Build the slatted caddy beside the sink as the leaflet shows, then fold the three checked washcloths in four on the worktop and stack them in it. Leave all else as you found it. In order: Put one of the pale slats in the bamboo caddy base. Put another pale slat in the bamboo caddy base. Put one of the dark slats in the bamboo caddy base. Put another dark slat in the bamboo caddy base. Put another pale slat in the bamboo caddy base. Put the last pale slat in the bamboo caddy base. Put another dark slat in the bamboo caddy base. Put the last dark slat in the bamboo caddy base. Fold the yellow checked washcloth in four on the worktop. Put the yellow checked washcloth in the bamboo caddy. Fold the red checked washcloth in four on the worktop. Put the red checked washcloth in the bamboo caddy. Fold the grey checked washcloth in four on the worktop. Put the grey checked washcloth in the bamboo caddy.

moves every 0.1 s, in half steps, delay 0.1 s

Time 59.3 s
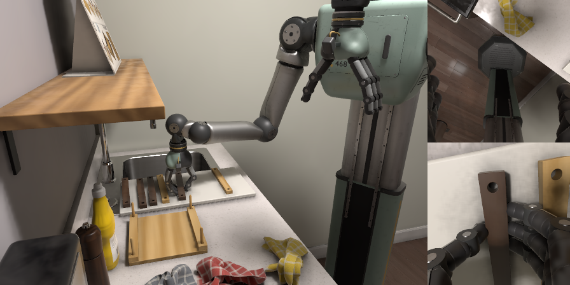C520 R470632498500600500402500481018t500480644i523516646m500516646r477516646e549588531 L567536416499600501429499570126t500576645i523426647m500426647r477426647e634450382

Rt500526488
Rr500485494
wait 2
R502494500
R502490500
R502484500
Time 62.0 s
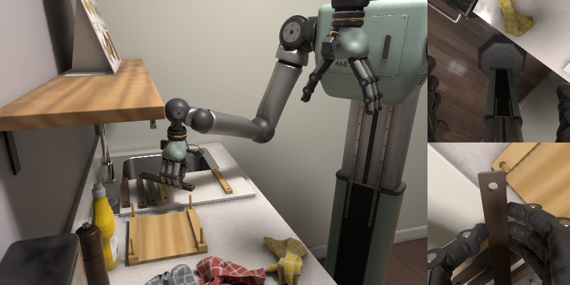C520 R470615475494600498461496408018t500480644i523516646m500516646r477516646e544586522 L567536416499600501429499570126t500576645i523426647m500426647r477426647e634450382

R505494468502464500500
R505496468502464500500
R505496464502464500500
R508496461502468500500
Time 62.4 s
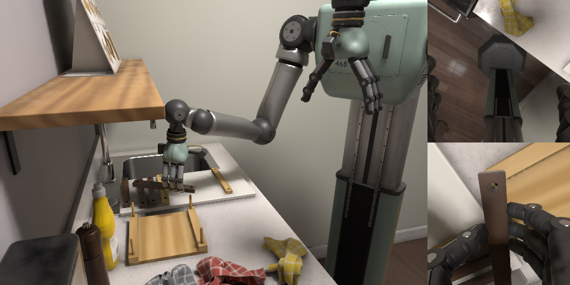C520 R470615468495600498488497401018t500480644i523516646m500516646r477516646e544586517 L567536416499600501429499570126t500576645i523426647m500426647r477426647e634450382

R510496457502472500500
R513498449500476500500
R515500443500480498500
R517498439500482498500
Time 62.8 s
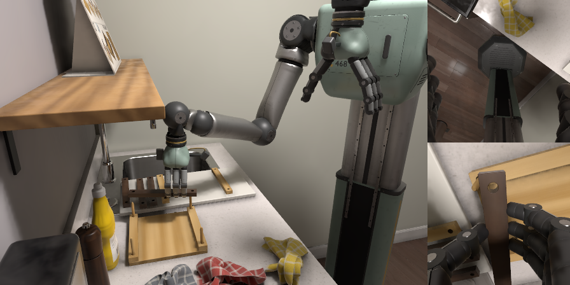C520 R472615457496600498511499401018t500480644i523516646m500516646r477516646e543584509 L567536416499600501429499570126t500576645i523426647m500426647r477426647e634450382

R517498439500484498500
R517500441502488498500
R513500447502492498500
R512500451
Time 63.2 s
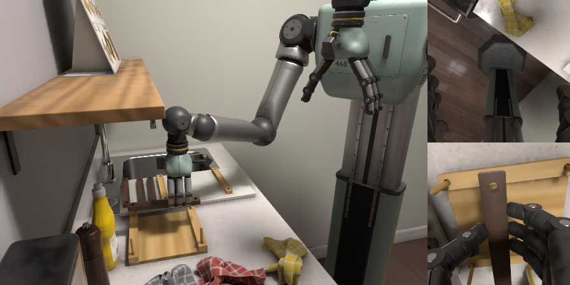C520 R475615445498600499521500402018t500480644i523516646m500516646r477516646e541582503 L567536416499600501429499570126t500576645i523426647m500426647r477426647e634450382

R510500455498498498500
R510500457
R510502459
R510502461500500500500
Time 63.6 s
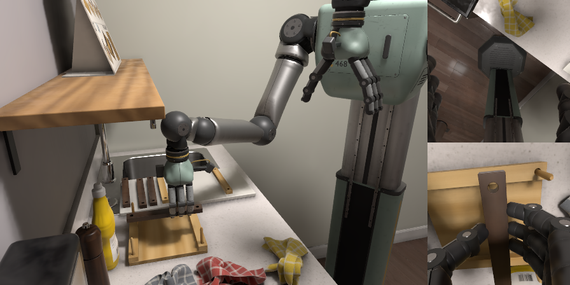C520 R477616435499600499524499403018t500480644i523516646m500516646r477516646e540579497 L568536416499600501429499570126t500576645i523426647m500426647r477426647e634450382

R507500468
R506498478
R505500488
R503498494
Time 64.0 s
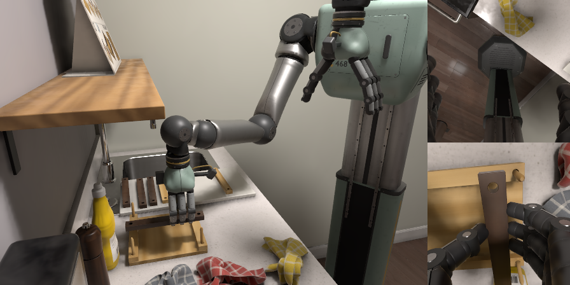C520 R479616427500600500524500403018t500480644i523516646m500516646r477516646e539576492 L568537416499600501429499570126t500576645i523426647m500426647r477426647e634450382

hold
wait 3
R502498502
R502498504
hold
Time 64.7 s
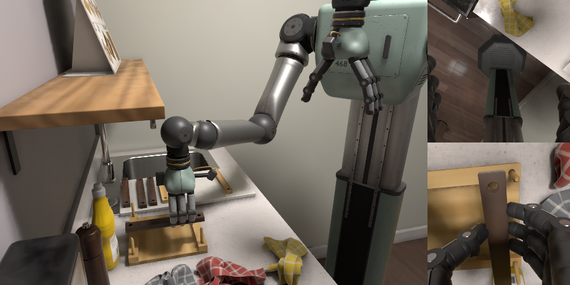C520 R479616426500600499524499403018t500480644i523516646m500516646r477516646e539576492 L568536416499600501429499570126t500576645i523426647m500426647r477426647e634450382

hold
hold
R502498498
R502500496
R505500492
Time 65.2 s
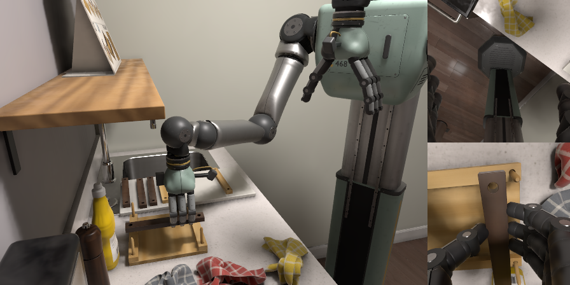C520 R479616426500600499524499403018t500480644i523516646m500516646r477516646e539576492 L568536416499600501429499570126t500576645i523426647m500426647r477426647e634450382

R507500489
R507500485
R507500485
R507500487
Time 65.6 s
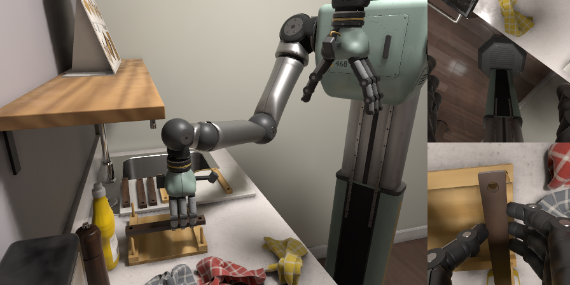C520 R480617423500600499523499403018t500480644i523516646m500516646r477516646e539575490 L568536416499600501429499570126t500576645i523426647m500426647r477426647e634450382

R505500488502498500500
R503500490
R503498494
hold
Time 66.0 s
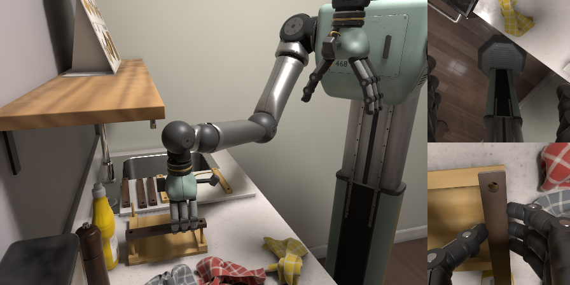C520 R480617420500600500524501403018t500480644i523516646m500516646r477516646e539574488 L568536416499600501429499570126t500576645i523426647m500426647r477426647e634450382

hold
hold
R502500502
R502502502
R502504502
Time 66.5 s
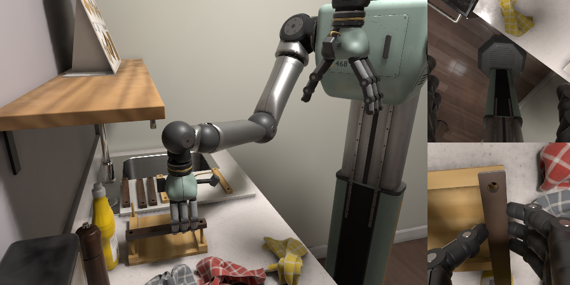C520 R480618420500600500524500403018t500480644i523516646m500516646r477516646e539574488 L568536416499600501429499570126t500576645i523426647m500426647r477426647e634450382

R502504502
R502506502
R502508502
R502510502498500502500
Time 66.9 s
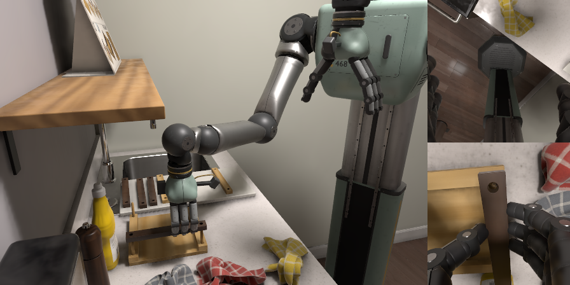C520 R480619420500600500524500403018t500480644i523516646m500516646r477516646e539574488 L568536416499600501429499570126t500576645i523426647m500426647r477426647e634450382

R502510502
R502508502
R502508502
R502508502t500525489i500486496m500484494r500484494
